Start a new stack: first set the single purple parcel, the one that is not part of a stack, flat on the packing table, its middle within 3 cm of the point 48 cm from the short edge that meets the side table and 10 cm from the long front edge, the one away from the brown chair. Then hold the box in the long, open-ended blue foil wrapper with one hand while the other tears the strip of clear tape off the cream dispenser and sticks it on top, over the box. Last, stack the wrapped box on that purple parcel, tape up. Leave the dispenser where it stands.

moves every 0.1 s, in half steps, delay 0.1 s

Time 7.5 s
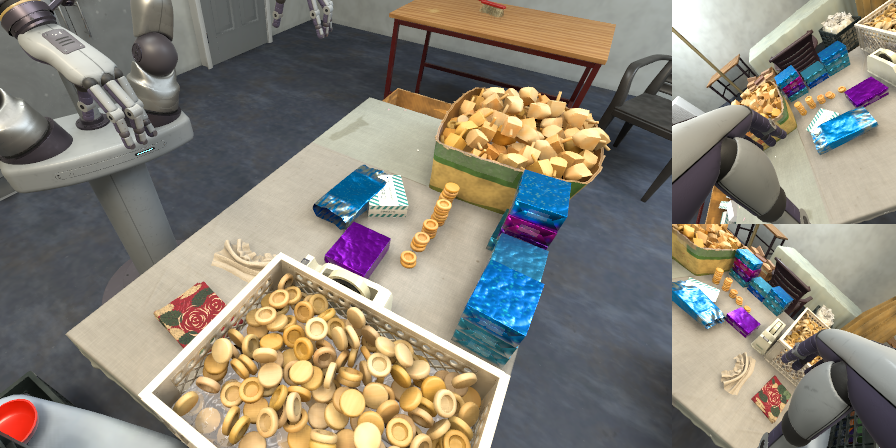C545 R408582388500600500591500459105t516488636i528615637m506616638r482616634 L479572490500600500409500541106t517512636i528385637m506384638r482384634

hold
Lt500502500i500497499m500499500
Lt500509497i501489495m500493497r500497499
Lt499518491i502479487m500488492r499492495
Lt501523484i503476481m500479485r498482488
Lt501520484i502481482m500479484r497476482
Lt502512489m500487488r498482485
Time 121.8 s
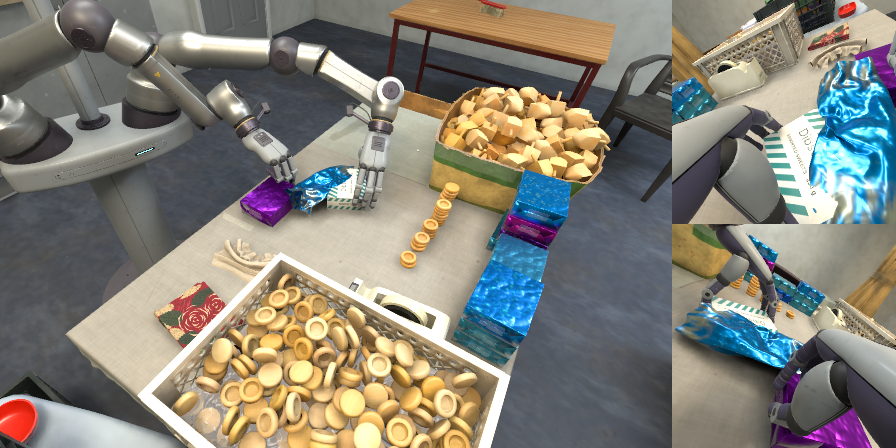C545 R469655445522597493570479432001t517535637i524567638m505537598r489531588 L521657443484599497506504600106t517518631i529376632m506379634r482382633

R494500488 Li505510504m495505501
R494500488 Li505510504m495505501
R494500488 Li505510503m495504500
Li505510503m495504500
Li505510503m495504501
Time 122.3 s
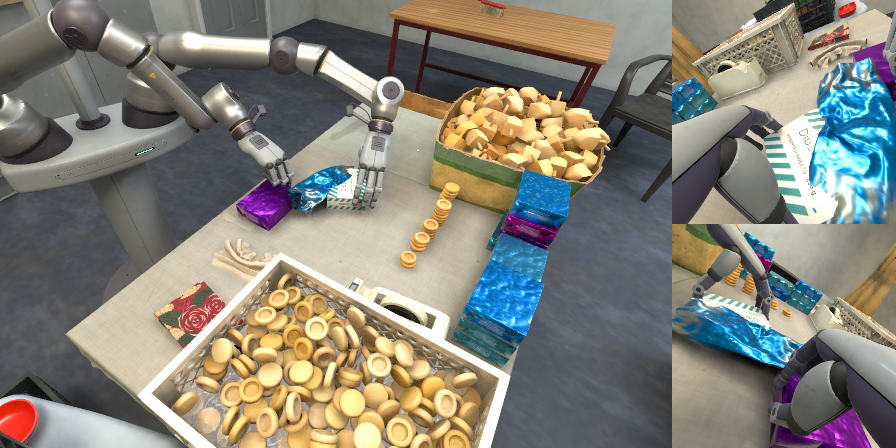C545 R467655442522597493570479432001t517535637i524567638m506537598r489531588 L521657443484599497506504600106t517518631i529376632m505379634r482382633

Li505510503m495505501
Li505510503m495505501
Li505510504m495505501
Li505510504m495504501
Li505510504m495504501
R501498503 Li505510503m495504501
R502492504 Li505510503m495505501
R503476507 Li505510503m495505501
R502462508 Li505510504m495505501
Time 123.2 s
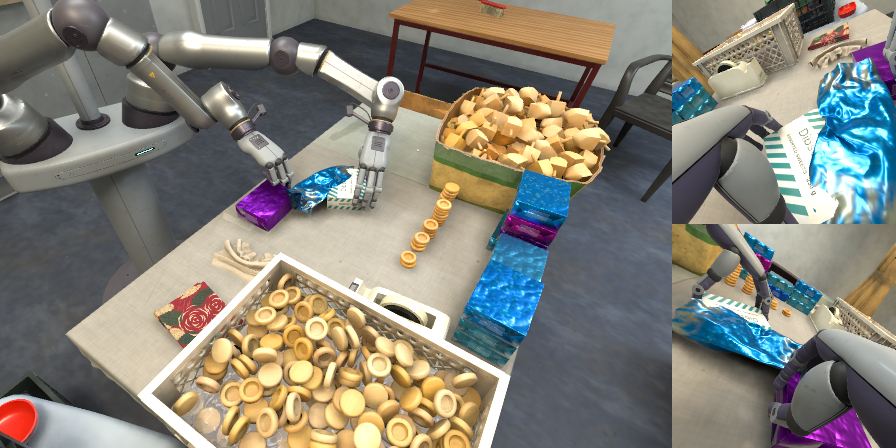C545 R467655442522597493570479432001t517535637i524567638m506537598r489531588 L521657443484599497506504600106t517518631i529376632m506378634r482382633

R498448506 Li505510504m495504501
R492440497 Li505510504m495504501
R479438481 Li505510503m495504501
R464444463499498502500 Li505510503m495505500
R450456446 Li505510503m495505500
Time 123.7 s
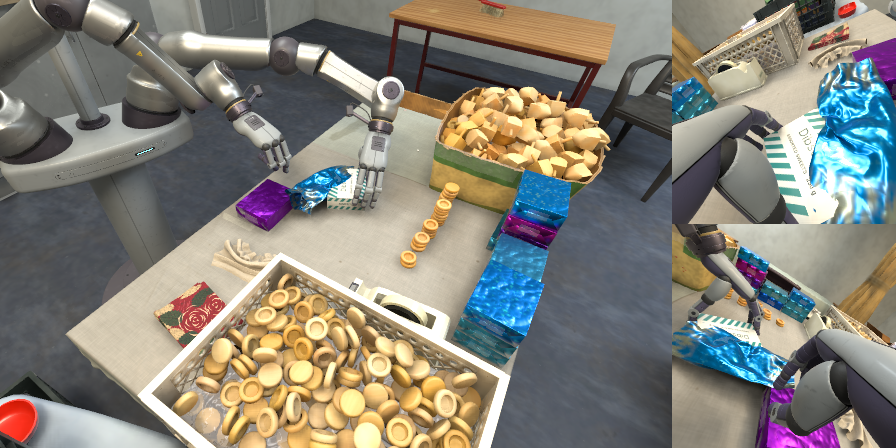C545 R465641442522597493570479432001t517535637i524567638m506537598r489531588 L521657443484599497506504600106t517518631i529376632m506378634r482382633

R440464435499498502500 Li505510504m495504501
R435470429 Li505510503m495504501
R432470426499498502500 Li505510503m495504501
R432472426498498503500 L500498500i505510503m495505501
R432472426 L500494500i505510504m495505501
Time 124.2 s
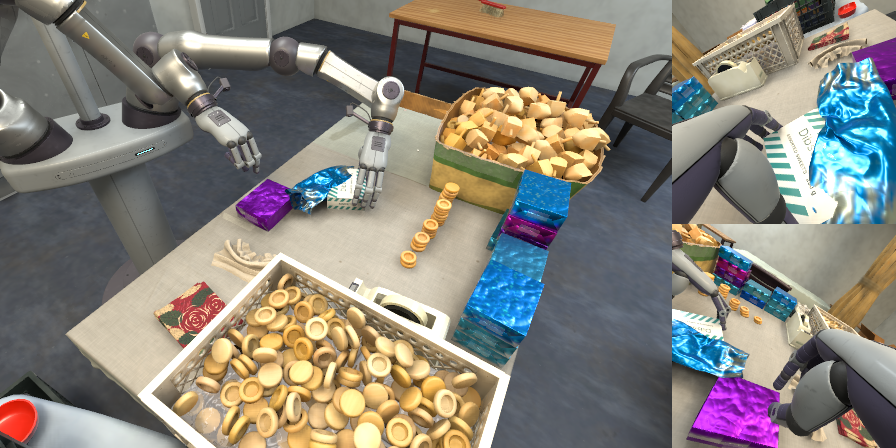C545 R449630425522597492571479433001t517535637i524567638m506537598r489531588 L520657443484599497506504600106t517518631i529376632m505378634r482382633

R433474427 L500488500i505510504m495505501
R432474426501500503500 L500484500i505510504m495504501
R433480427 L500484500i505510503m495504501
R433484425501500503500 L500484500i505510503m495505501
R434490423 L500484500i505509503m495505501
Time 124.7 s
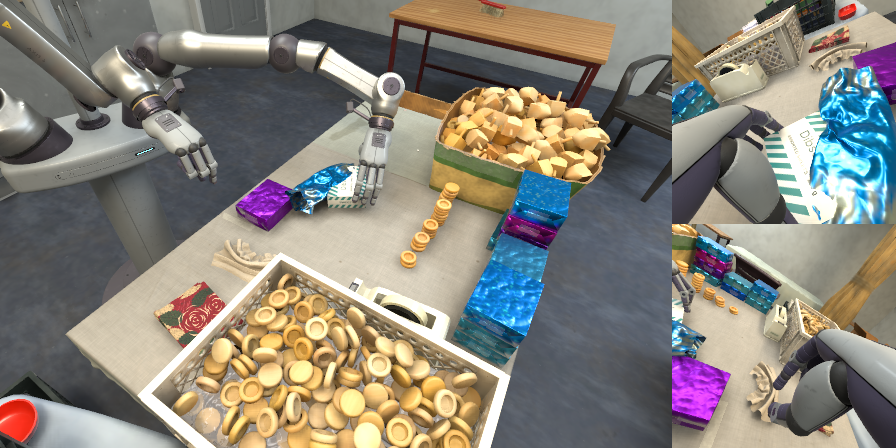C545 R430623405520598492572479434001t517535637i524567638m506537598r489531588 L521654443484599497506504600106t516518631i529377632m506378634r482382633

R432492422501500503500 L500484500i505509503m495505501
R433494425 L500484500i505509503m495505501
R433496425501500503500 L500484500i505509503m495505501
R441496430502500504500 L500486500i505509503m495505501
R450496442 L500490500i505509503m495505501
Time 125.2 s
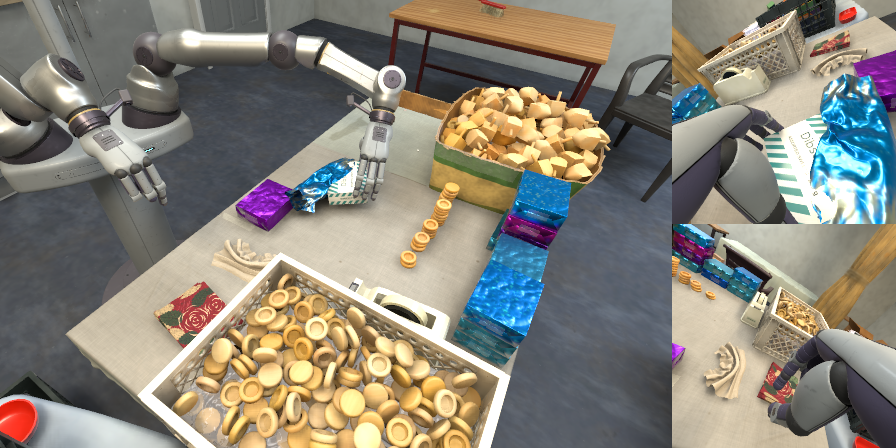C545 R411621384519598492573481434001t517535637i524567638m506537598r489531588 L521650443484599497506504600106t516518631i529377632m505378634r482382633

R462496457 Li505509503m495505501
R477498474 Li505509503m495505501
R491500489 Li505509503m495505501
Li505509503m495505501
Lt500495501i505509503m495505501
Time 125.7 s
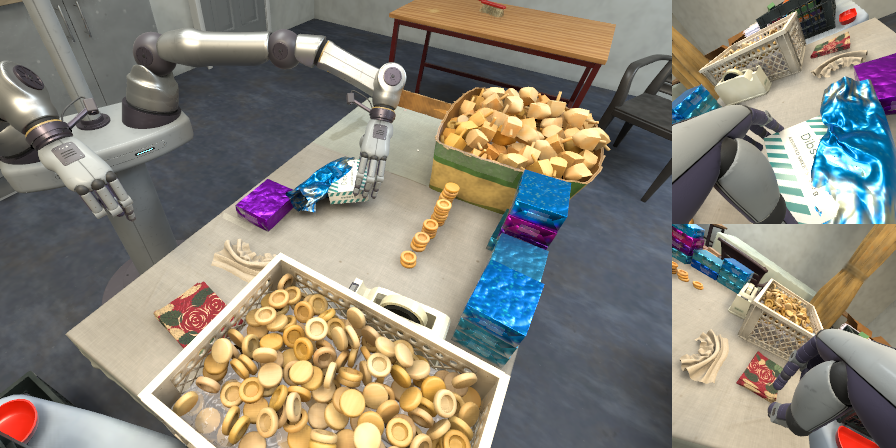C545 R402620374518598493573483434001t517535637i524567638m506537598r489531588 L521649443484599497506504600106t516518631i529377632m505378634r482382633

Li505509503m495505501
Li505509503m495505501
Li505509503m495505501
Li505509503m495505501
L500496500t501493502i505510503m495506501
L498494499i505510503m495506501
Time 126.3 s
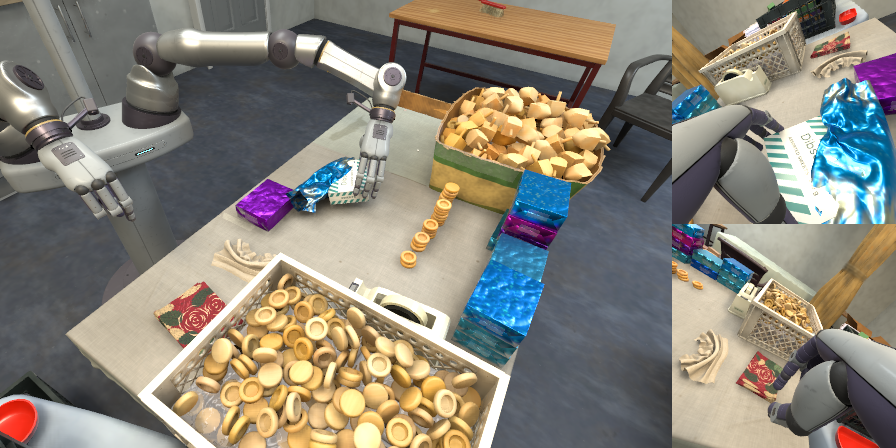C545 R402620374518598493573483434001t517535637i524567638m505537598r489531588 L521649443484599497506504600106t516518631i529377632m505378634r482382633

L498486499t500490503i505512505m495508502r500503501
L496480499i505512505m495508502
L496470499i505513504m495508502
L494464498i505513504m495509502
L494460498i505513504m495509502
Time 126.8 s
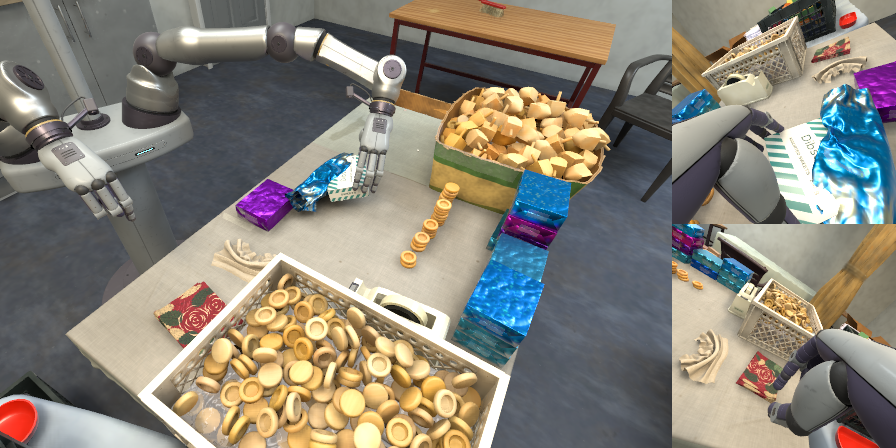C545 R403620374518598493573483434001t517535637i524567638m505537598r489531588 L520643443484599497506504600106t517517632i529377633m506378635r482385634

L493456500i505513505m495509502
L491458499i505513505m495510502
L485462497i505513504m495510501
L477466494499500502500i505513504m495510502
L471472492i505510503m495511502
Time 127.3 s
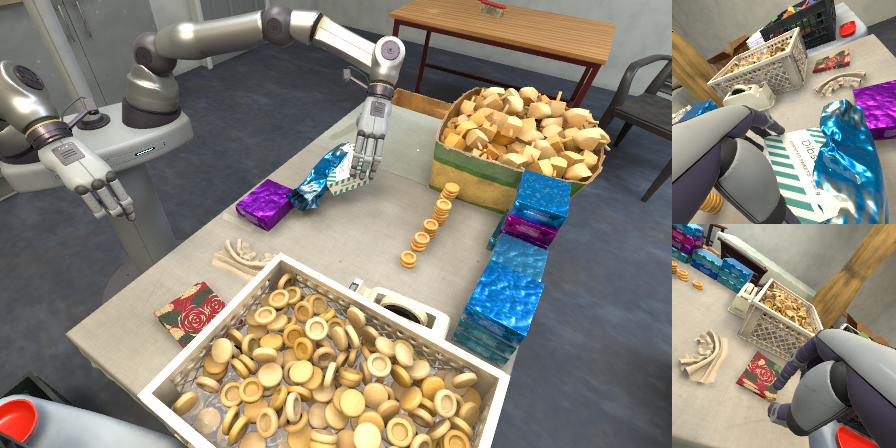C545 R402620374518598493573483434001t517535637i524567638m506537598r489531588 L517633442484599497506504600106t517515633i529383635m505376634r482384634

L460478487501502503500i506502500m495514502r500501500
L451486486499502504500i506500500m495515502
L445490484499502504500t498493501i506500500m495515502r500502500
L442492482499502504500i506501500m495514502
L440494481499502504500i506501501m495514503
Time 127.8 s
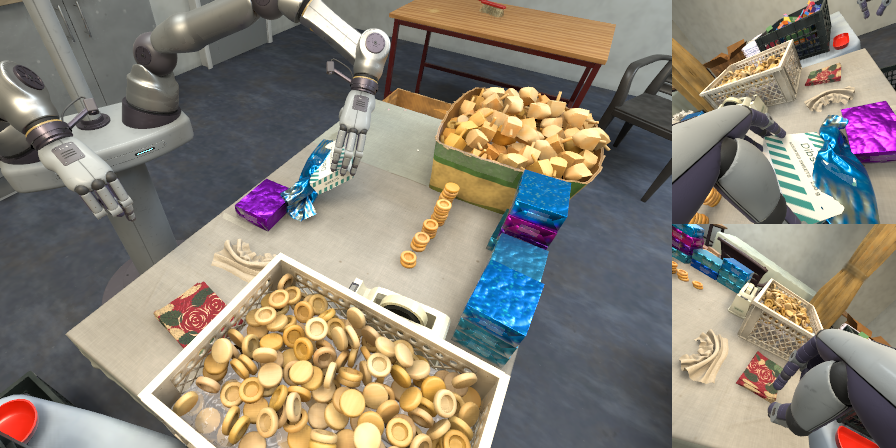C545 R403620374517598493573483434001t517535637i524567638m506537598r489531588 L504628439481598497508504600106t517515633i528385635m505376634r482385634

L442496482500502507500t498494501i506501501m495514503r500502501
L442500479500504507500i506501501m495514503
L440504478500504510500i506501500m495515502
L443508478500502510500i505501500m495515502
L444510476499502512500i505500500m495515502r500503501
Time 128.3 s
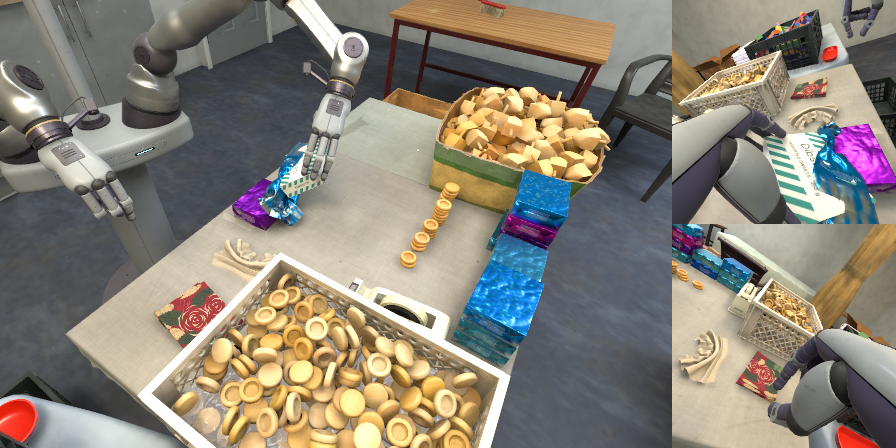C545 R403620374517598493573483434001t517535637i524567638m505537598r489531588 L488628433475597498510505599106t517515633i528385636m506376635r482385634

L447510478499502512500i505500500m495514502
L450514480500504510500i505500500m495514502
L456516482502502508500i505501500m495514502
L464520485500502507500i505501500m495515502
L472522488500502507500t498494501i505501500m495515502
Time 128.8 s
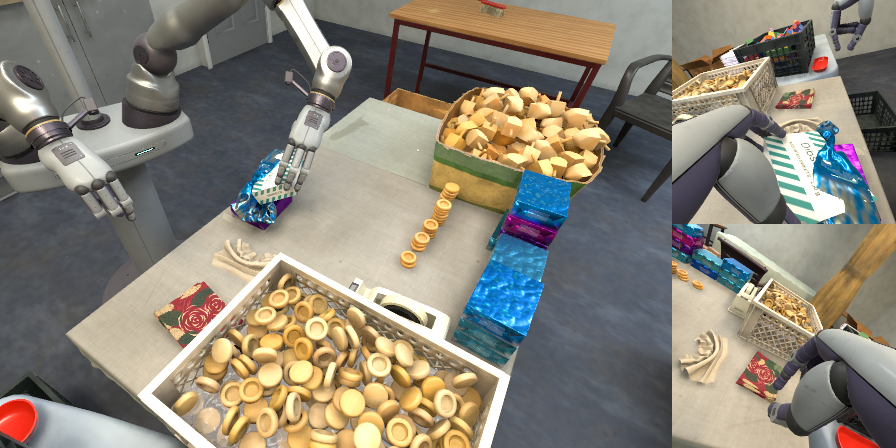C545 R402620374518598493573483434001t517535637i524567638m505537598r489531588 L474632428466594498511506599106t517515633i528385636m505376634r483386635

L480526491i505501500m495514502
L486526493i505501500m495514502
L491522496i505501500m495514502
L492516497t498493501i505501501m495515503r500497499
L495510497500498500500i505501501m495515503
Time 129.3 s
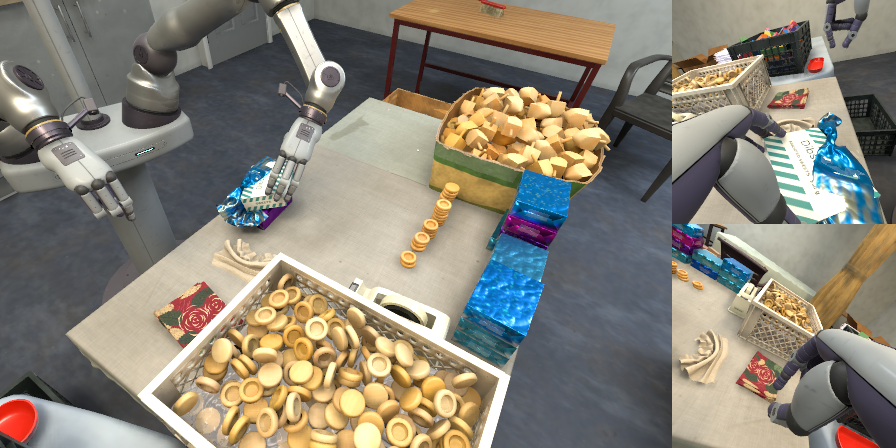C545 R402620374518598493573483434001t517535637i524567638m505537598r489531588 L469638426464593499512506599106t517515633i529384635m506376634r483387635

L497506498i505501501m495515503
L500504500500500500500i505501500m495515502
Li505501500m495516502
Li505501500m495516502
Li505501500m495515502
L499504502499500504500i505501501m496515503
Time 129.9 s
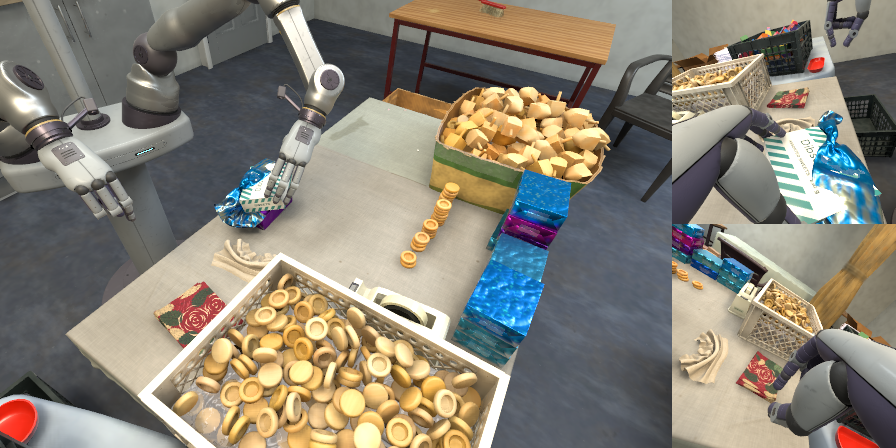C545 R402620374518598493573483434001t517535637i524567638m505537598r489531588 L469639426463593498511506599106t517514633i529384635m505375635r482385634

L501508503499500512500t497493501i505501501m496515503
L505510503499500516500i505501501m496515503
L506512502498502518500i505501500m496516502
L504514501498502518500i505501500m496517502
L504512501499500516500i505501500m496517503
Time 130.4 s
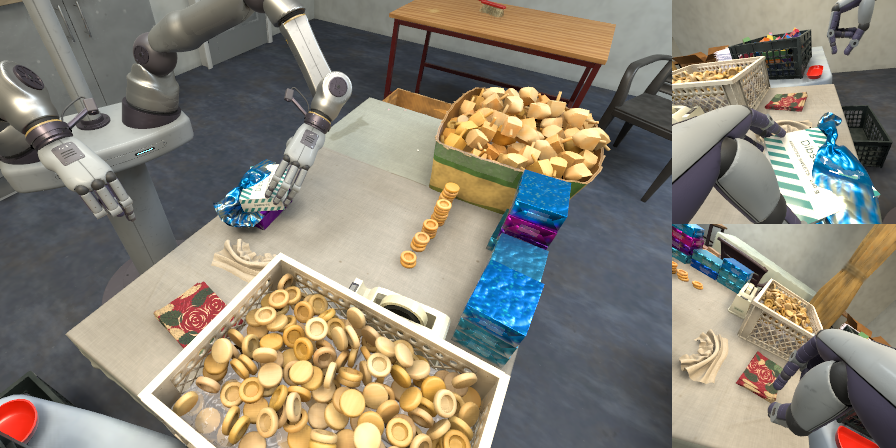C545 R402620374518598493573482434001t517535637i524567638m505537598r489531588 L469640426453588498511509599106t517514633i529383636m505375635r482385634

L502510501i505501500m496515502
L500510500i505501500m496515502
L498508499500500500500i505501500m496515502
L498508499t496494501i505501501m496516503
L499508502i505502501m496516503
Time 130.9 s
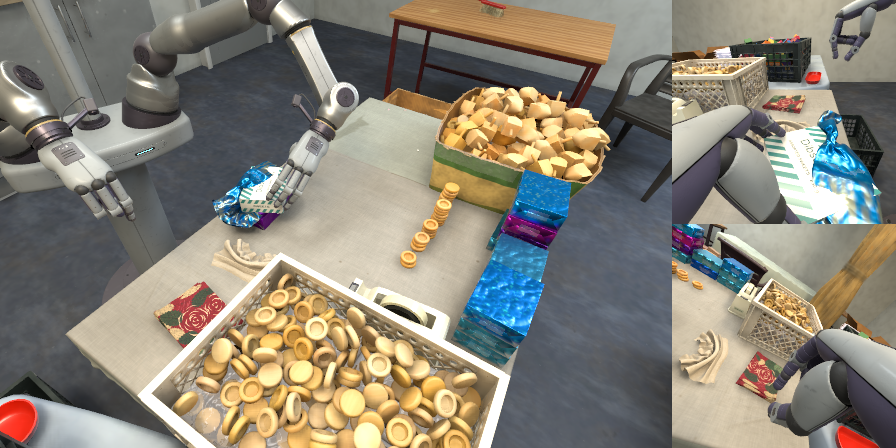C545 R403620374518598493573483434001t517535637i524567638m505537598r489531588 L469643426446584497510510599106t517514633i529383635m506375635r482385634

L499508502i505502501m496516503
L500506500i505502500m496516502
L498504499i505501500m496516502
Li505501500m496517502
Li505501501m496516503
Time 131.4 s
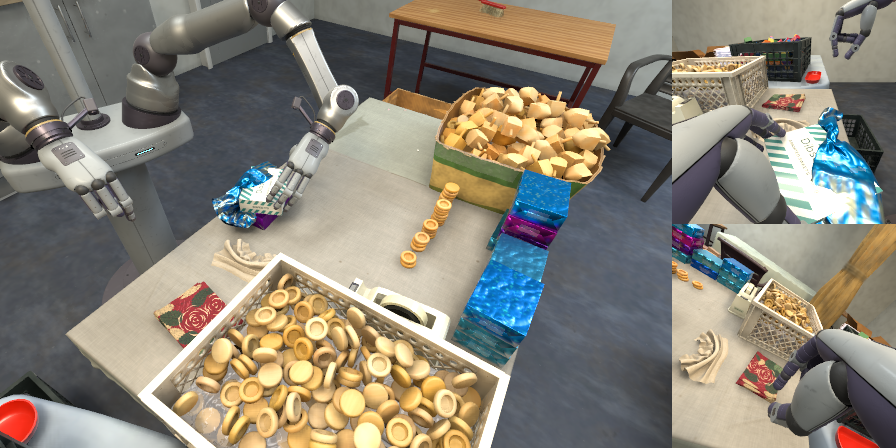C545 R403620374518598493573483434001t517535637i524567638m506537598r489531588 L469644426446584497510510599106t517514633i529383635m505375635r482385634

Li505501501m496515503
Lt496494500i505501500m496515502
Li505501500m496517502
Li505501500m497517502
Lt501496501i503501500m498512502
Lt499498501i501500500m499503501
Lt499500500i500499500m500499500
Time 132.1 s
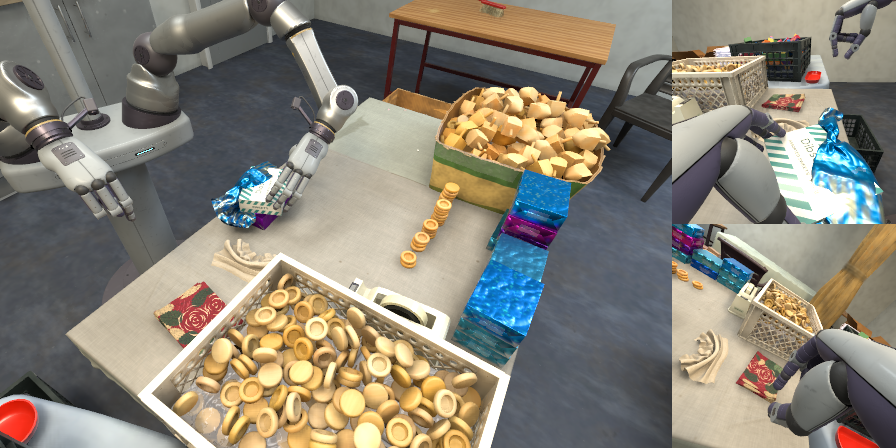C545 R402620374518598493573483434001t517535637i524567638m506537598r489531588 L469644426446584497510510599106t517515633i529384635m506376635r482385634

Lt499501499i500498499m500498499r500498499
Lt499502498i500497498m500498498r500497498
Lt500503499i500496498m500498498r500496498
Lt500506498i501492496m500495495r499492495
Lt501512495i502486491m500493492r498486490
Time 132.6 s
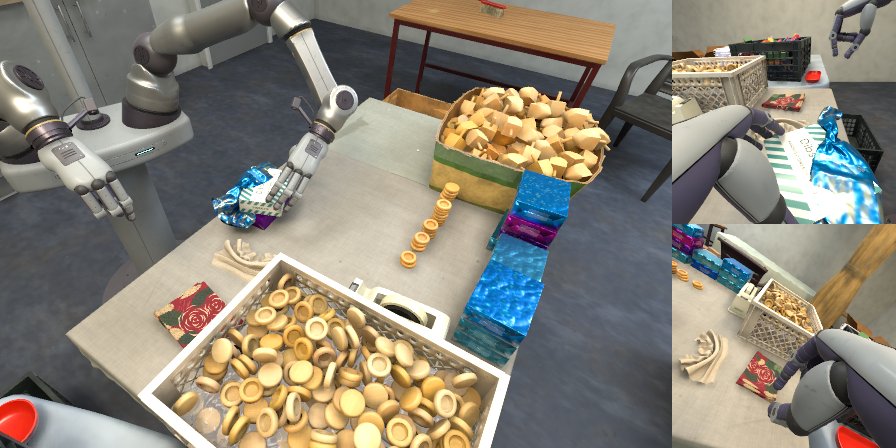C545 R402620374518598493573483434001t517535637i524567638m505537598r489531588 L469645426446584497510510599106t516518632i529380633m505371633r482381632

Lt501515491i501487491m500494492r498483487
Lt502511491i501490492m500493493
Lt499504495m500496496
Lt499501497
Lr500499500
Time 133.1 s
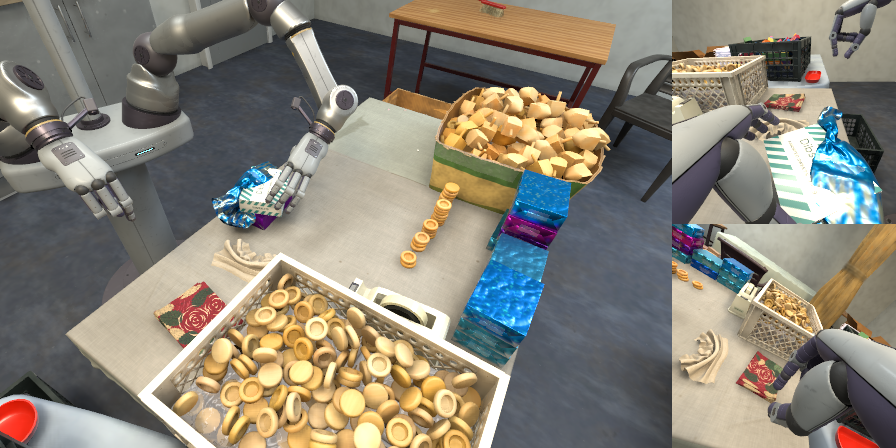C545 R402620374518598493573483434001t517535637i524567638m505537598r489531588 L469645426446584497510510599106t517534622i531364622m505362623r480363619

Li500499500
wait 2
L504494501
L507486500
L509478501
L512470501
L517464500498498499500
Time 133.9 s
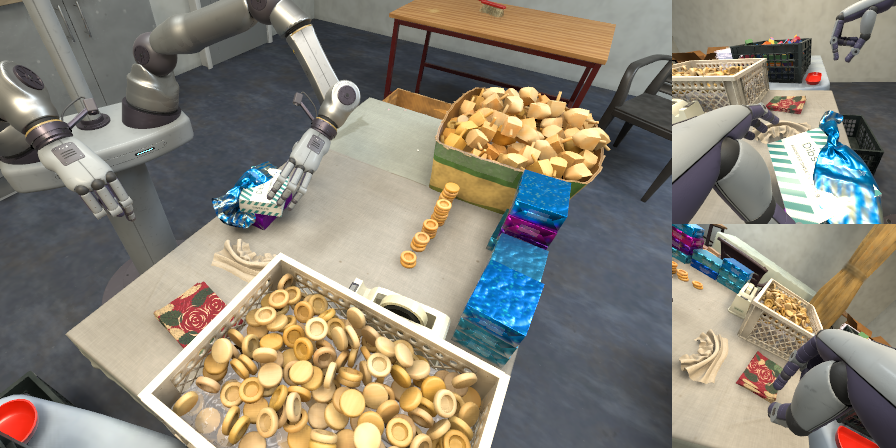C545 R402620374518598493573483434001t517535637i524567638m506537598r489531588 L470641426446584497510510599106t517534621i531363622m506362622r480362619

L519462496498496496500
L523458487495490487500
L528456478492484480500
L530456474490482476500
L531456473489480473500
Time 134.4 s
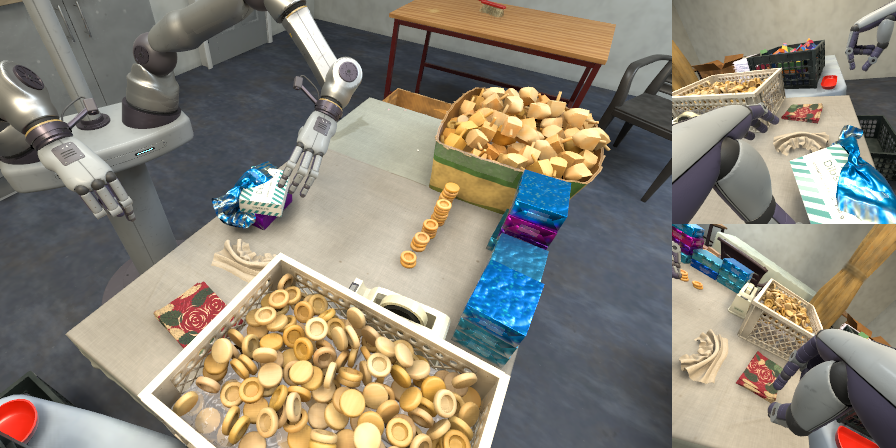C545 R403620374518598493573483434001t517535637i524567638m506537598r489531588 L477630423457589488502514599106t517534621i531363622m505362622r480362619

L529456472489478473500
L529460472488480475500
L524470480491486482500
L515480486495490487500
L507490493
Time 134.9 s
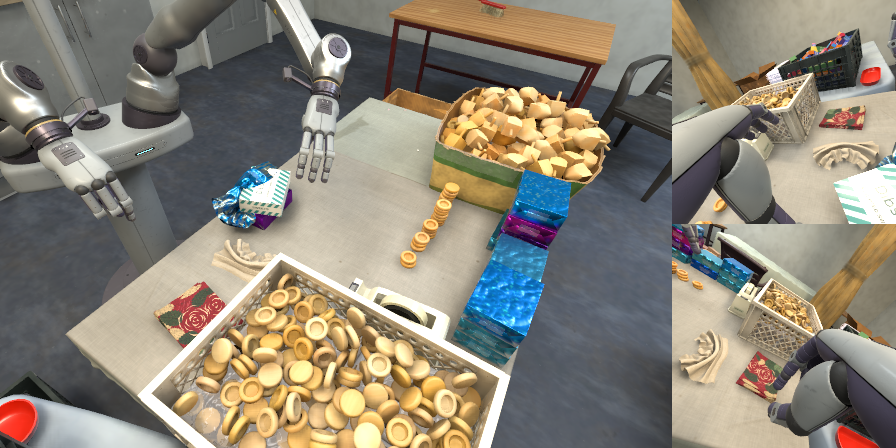C545 R402620374518598493573483434001t517535637i524567638m506537598r489531588 L485620415479594474490524597106t517534621i531363622m506362622r480362619

hold
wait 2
Li500501501m500501501
Lt500496505i499506506m500516506r501509504
Lt501489510i498514512m500556507r504543511
Lt500483512i498516512m500585489r507579501
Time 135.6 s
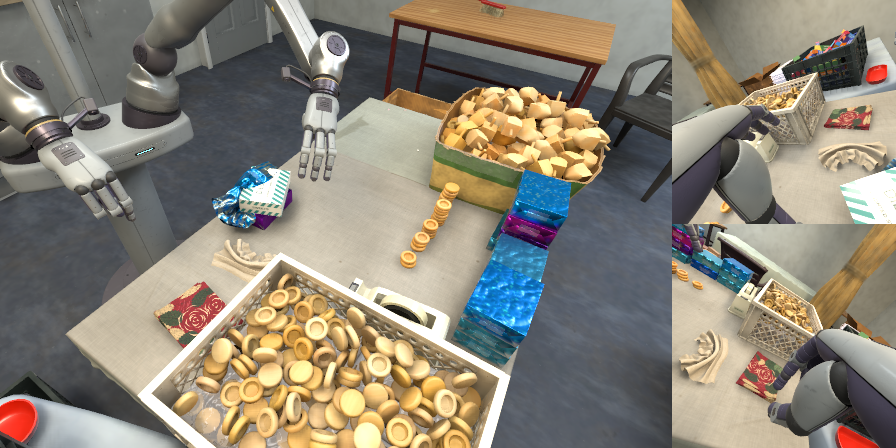C545 R402620374518598493573483434001t517535637i524567638m506537598r489531588 L486619415481595474489525596106t517532624i531366626m505371626r481367621

Lt499483510i498516509m500579473r508589473
Lt501488506i499511505r505565460
Lt501494502m500519483
Lt500498501m500507492
Lm500503495r500503494
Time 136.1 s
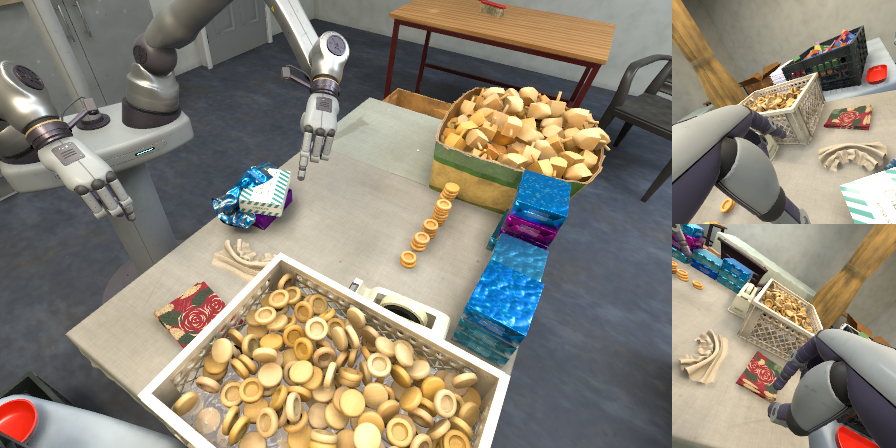C545 R402620374518598493573483434001t517535637i524567638m505537598r489531588 L486619415481595474489525596074t518513635i528385637m506461602r489468592

L513502485498498496500t499492502i499506501
L535504456493494493500t500487501i499511501
L549508436491490489500t500487501i499513500
L553510430489488488500i499511500
L550510430487488487500t500496500i499510499
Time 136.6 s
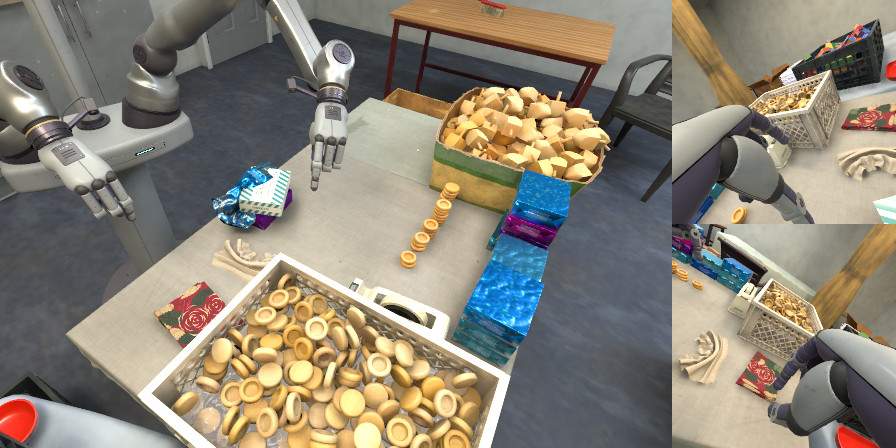C545 R402620374518598493573482434001t517535637i524567638m506537598r489531588 L494620404488594468486530594054t517501637i527398638m505463598r489470588

R500500500 L550514428489488488500t500502499i499512500
L548514424489488488500t500514497i499512500
L546518422490486486500t500501499i500503500
L541520423492484487500t500490501i500506500m500502497r500500497
L536524423491484489500t500494500i500503500m500501500r500500501
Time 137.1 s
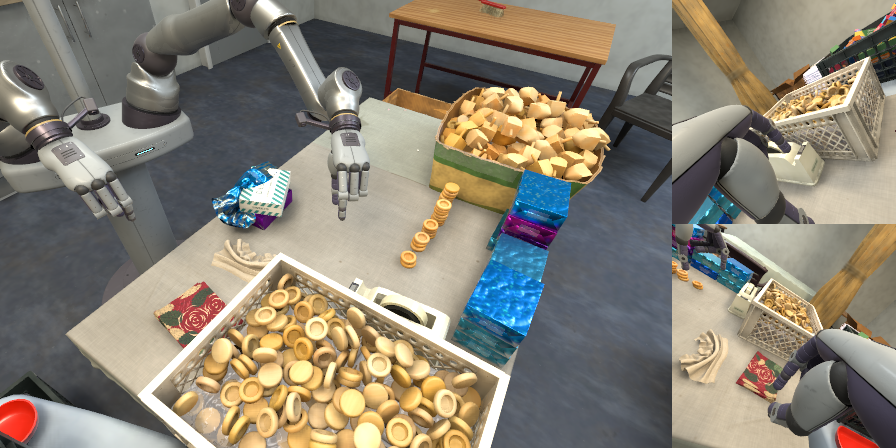C545 R402620374517598493573482434001t517535637i524567638m506537598r489531588 L507624384502591459480541589050t517503637i526411638m506463598r489470588

L531530419492484490500t500494500m500500501r500500501
L525536418494484491500t500492499i500501500
L515540418494484491500t500490500
L506546421495484494500t500490500
L500540440498486496500t500498500i500505499m500500499r500500499
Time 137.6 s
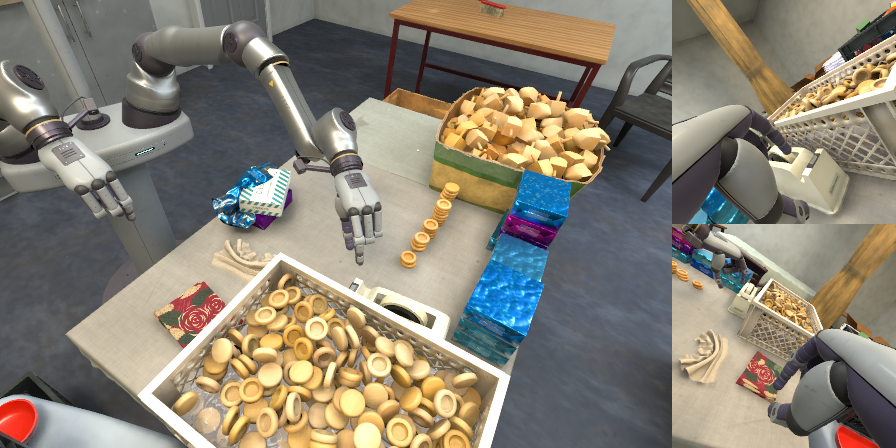C545 R402620374517598493573482434001t517535637i524567638m505537598r489531588 L513633362515588454471548583033t517489637i526415638m506464599r489470588

L500522471t500492499i499512498m500502496r500501496
Lt500498500i500499500m500499500r500499500
Lt500498500i500499501m500500501r500500501
Lt500500501i501493501m500499502
Lt500499500r500500501
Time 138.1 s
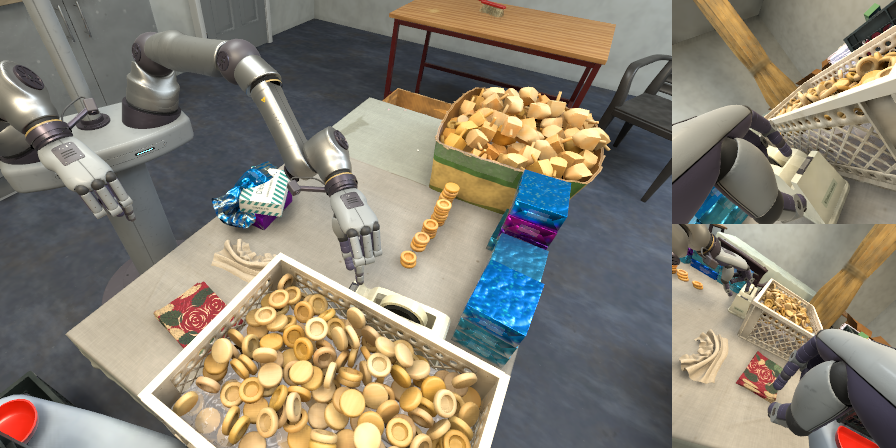C545 R402620374518598493573483434001t517535637i524567638m506537598r489531588 L513637356518587455468549581026t517484637i525418638m505464598r489470588

hold
L503500502
L507502507
L513506516
L517508521
L517512521
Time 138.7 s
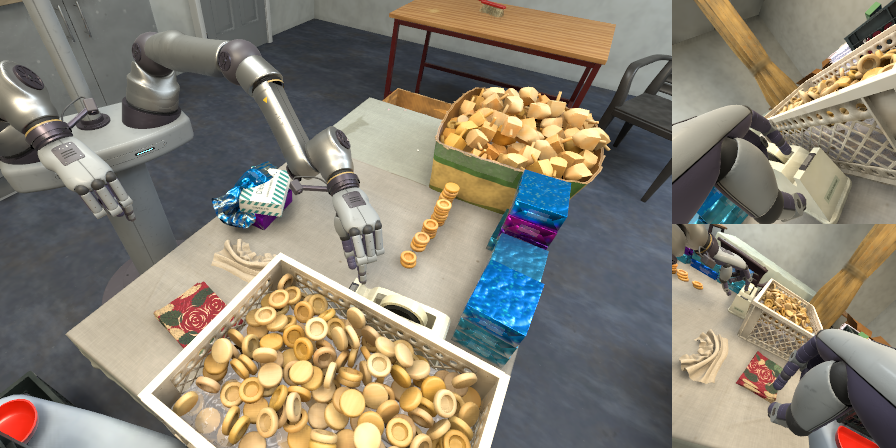C545 R402620374518598493573483434001t517535637i524567638m505537598r489531588 L514638358518587455468549581027t517482637i526415638m505464598r489470588

L513514513
L505518506
L501520498
L498522496
L498522496
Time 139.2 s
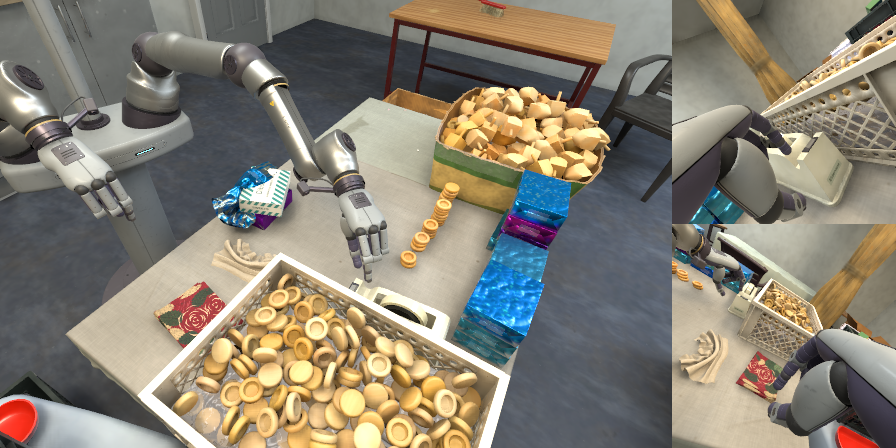C545 R402620374518598493573482434001t517535637i524567638m505537598r489531588 L517642361518587455468549581027t517482637i526415638m505464598r489470588

L498518496
L498516496
L496508499
L493502503
L488498506
